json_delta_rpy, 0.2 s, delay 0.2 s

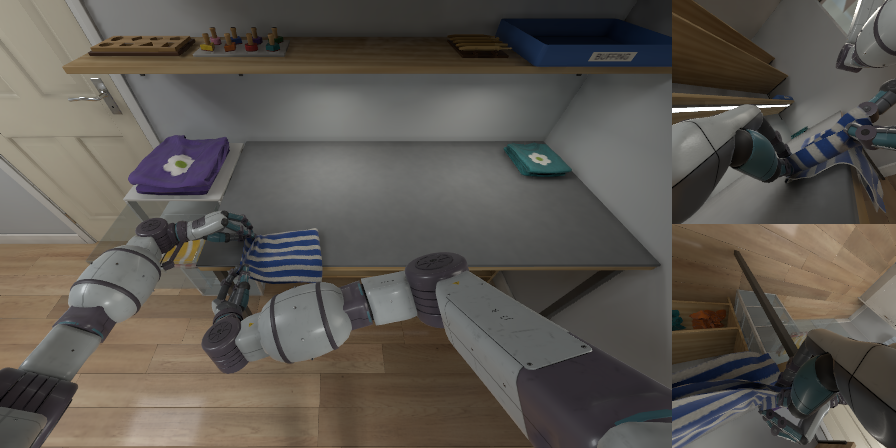R 565 272 820, 100 -9 0, 7 74 -67, 0, tips 18 41 152, 29 54 152, 6 57 152. L 696 280 835, 22 -72 -66, -21 62 -75, 0, tips 22 -49 155, 31 -67 156, 4 -58 153. Base. Head 0 49. Camera 164 0 1492, 66 0 -75, 0 -100 0

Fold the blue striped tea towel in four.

{"right": {"position": {"x": -1.0, "y": 0.8, "z": -1.0}, "rotation": {"roll": -1.9, "pitch": 0.0, "yaw": 0.0}, "thumb": {"thumb_x": -1.7, "thumb_y": -18.0, "thumb_z": 8.6}, "index": {"index_x": 0.5, "index_y": 19.3, "index_z": 8.6}, "middle": {"middle_x": -0.2, "middle_y": 13.3, "middle_z": 4.5}}}
